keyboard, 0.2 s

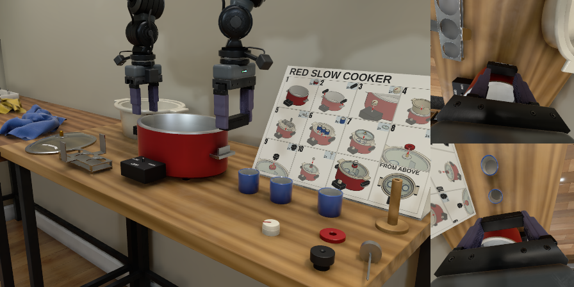R 43 202 938, 1 100 0, -63 1 -78, 79. L -199 228 1207, 0 100 1, 68 -1 74, 50. Base. Camera 369, 0 26 96, 100 0 0

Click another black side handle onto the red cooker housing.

R> a11 w42 e3 x13
